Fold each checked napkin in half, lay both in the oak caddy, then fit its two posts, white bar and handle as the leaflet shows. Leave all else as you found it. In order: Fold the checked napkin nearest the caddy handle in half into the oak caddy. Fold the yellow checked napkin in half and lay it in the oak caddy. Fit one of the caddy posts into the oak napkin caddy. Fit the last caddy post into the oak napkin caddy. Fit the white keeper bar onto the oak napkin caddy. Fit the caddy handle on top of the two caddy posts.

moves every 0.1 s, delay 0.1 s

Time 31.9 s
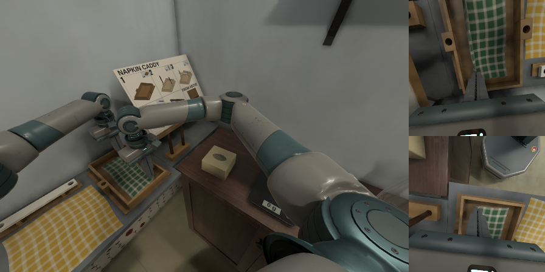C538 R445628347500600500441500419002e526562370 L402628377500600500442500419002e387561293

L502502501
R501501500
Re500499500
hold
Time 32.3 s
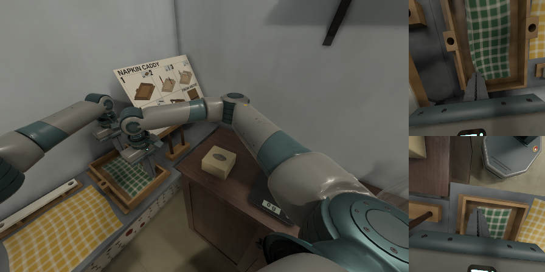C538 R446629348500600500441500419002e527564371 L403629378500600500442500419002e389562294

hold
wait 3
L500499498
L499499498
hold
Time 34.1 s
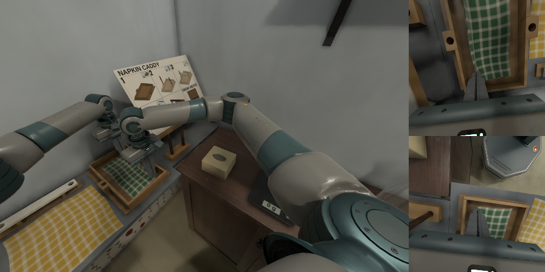C538 R446629348500600500441500419002e527563371 L403630378500600500442500419002e388563294

hold
hold
hold
L501499498
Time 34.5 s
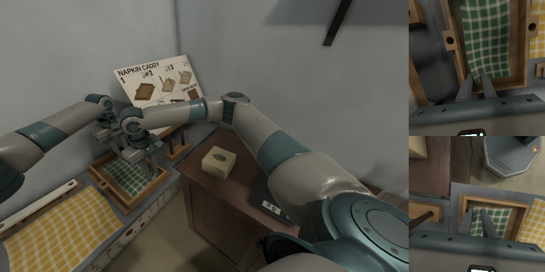C538 R446629348500600500441500419026e527563371 L403630378500600500442500419026e389563294

R500491498 L501491498
R500479498 L500477498
R498463495 L498461495
R495450490500500500514 L495448491500500500514
R488451476 L488450477
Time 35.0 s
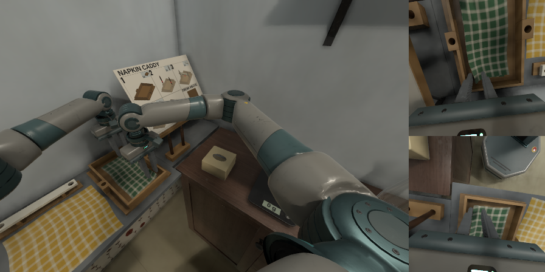C538 R445625347500600500441500419026e527560370 L403625378500600500442500419026e388560293

R478463458 L479462460e462483472
R471480443 L471479445500501500500e447493457
R465493434500501500500 L467493435e442500448
R465501430 L465501431
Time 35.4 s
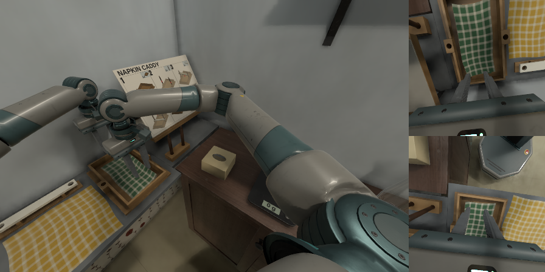C538 R440612338500600500441500419040e518553368 L397612369499600500441500419040e377554286

R465504429500501500500e440499474 L466504430499501499500
R466505429500501500500 L467506429499501499500
R465505429 L467506429
R466507430 L466507429499501499500
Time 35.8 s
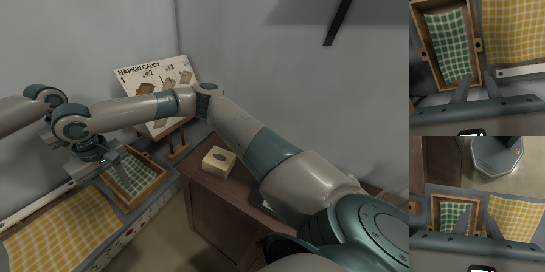C538 R429613317500600500440501420040e500552361 L387612348499600501440500420040e360555268

R466507430500501501500 L466508430
R467510431 L467511431499501500500e469508433
R467514433 L469515434499501500500e474509435
R474521445499501501500 L475522446e481511446
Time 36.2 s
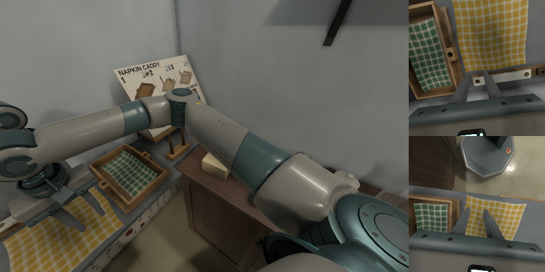C538 R418615295501600501439501420040e482553350 L376615327500600501440501420040e348558247

R483529463 L484529464499501500500e489513465
R492527482 L493526482e495512482
R498518493 L499518494e499510495
hold
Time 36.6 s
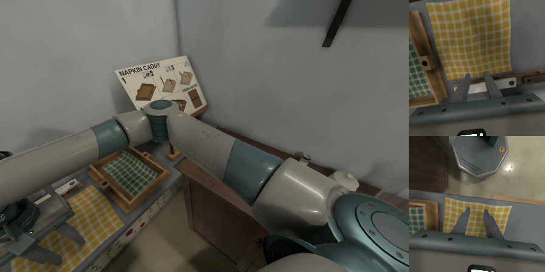C538 R411623282500600500439501421040e472558341 L369623314500600501439501421040e344562233

hold
hold
hold
L501499499
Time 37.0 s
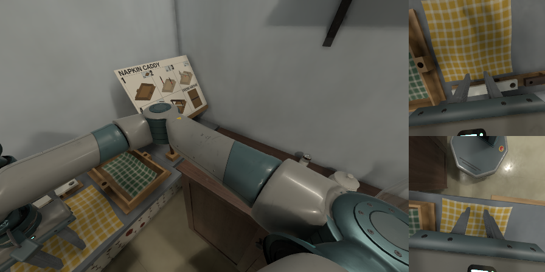C538 R411625281500600500439500421040e471559340 L369625313500600500439500421040e343563233

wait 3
R501499500
L502498501
hold
hold
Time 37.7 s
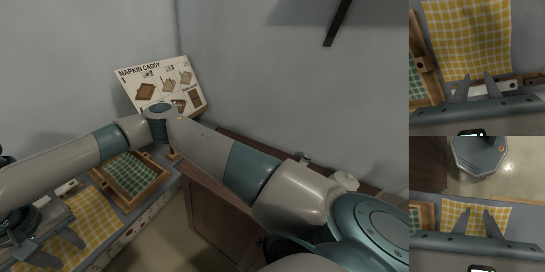C538 R411625281500600500439500421040e471559340 L369625313500600500439500421040e343563232

hold
hold
R501511500 L501511500
R501522500 L501522501
R501529500 L500529501
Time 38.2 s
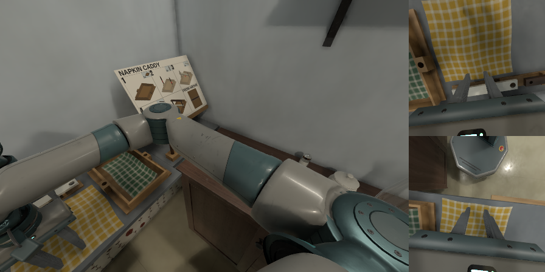C538 R411626281500600500439500421040e471559341 L369626314500600500439500421040e343563233

R500527500 L500527501
R500520500 L501519500
R501512500 L502512499
hold
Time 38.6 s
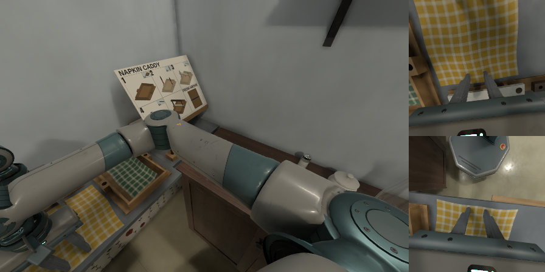C538 R410634281500600500439500421040e472565340 L369634314500600500439500421040e344567233

R502504500500500500490 L501504499500500500490
R501504500500500500490 L501504499500500500490
R501503500500500500490 L501503500500500500490
R501504500500500500490 L501504500500500500490
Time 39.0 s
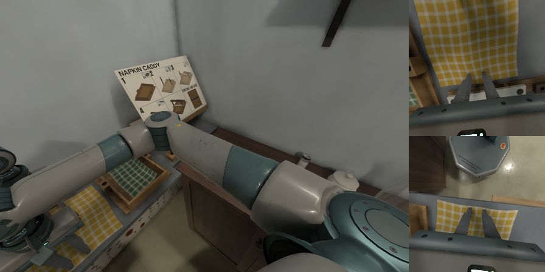C538 R410635282500600500439500421031e471565340 L369635314499600500439500421031e343568233

R501504500500501500490 L501504500499500499490
R501504500500501500490 L501504499499500499490
R501503500500500500490 L501503499500500500492
R501504500500500500493 L501504499500500500493
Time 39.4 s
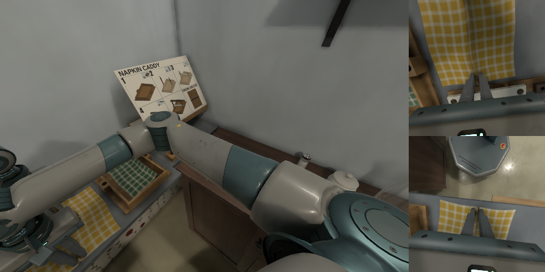C538 R410635282500600500438500421013e471565340 L369635314500600500439500421014e343568233

R501504500500500500494
hold
R502503500 L501503499
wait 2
R501488500 L501488499500500500495
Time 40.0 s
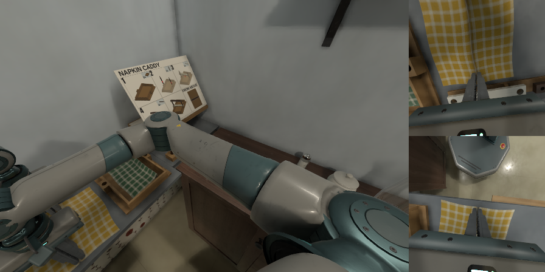C538 R410635282500600500438500421003e471565340 L369635314500600500439500421004e343568233

R501472500 L501472499
R501454500500500500495e499471502 L501454500e499478502
R502442499e499462500 L502441500e499470504
R503438499 L502437499
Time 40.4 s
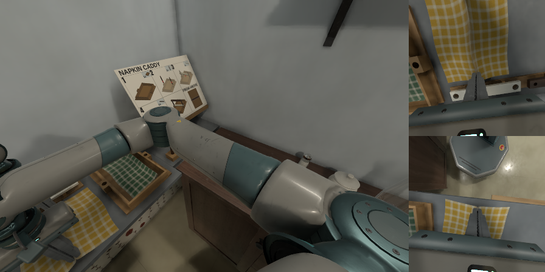C538 R410627281500600500438500421002e472562340 L369627314500600500439500421002e344565232

R502437499 L502436499
R501437500 L502436500
R502437502 L502437502
R506439509 L506440509e507462515
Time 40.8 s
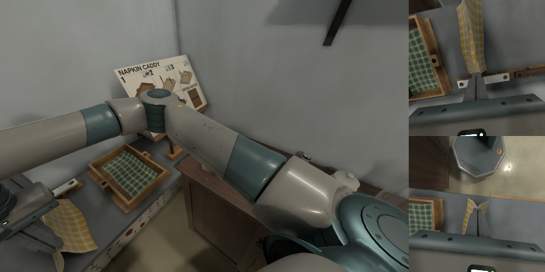C538 R410607281500600500438500421002e471549340 L369607314500600501439501421002e343555234

R511444520500499500500e518454508 L510444519e511459524
R518458537e530461520 L516457535e518464539
R524472553500499500500 L522471550500499500500e524475553
R528486563500498500500 L526485561500498500500
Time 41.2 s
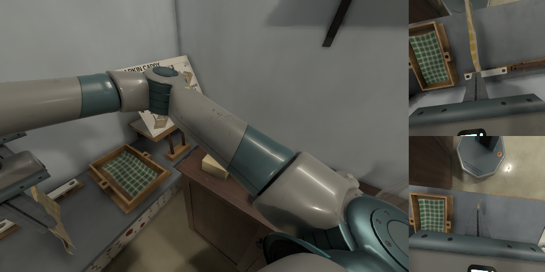C538 R413591289500600500439500421002e476536342 L372591321500600500439500421002e346544240

R530493569 L528494567
R529497568500498500500 L528498566501498501500
R528499564 L527499562501498501500
R526501555501499500500 L524501553
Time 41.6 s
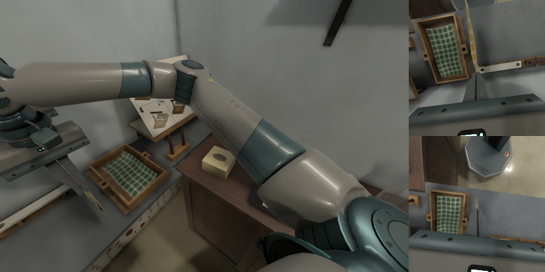C538 R422589309500600499440499420002e491535353 L380589340501600499440500420002e356540258

R522505545501499500500 L520505543
R518511534 L517511533
R514516525 L514516524
R510514515 L510514515
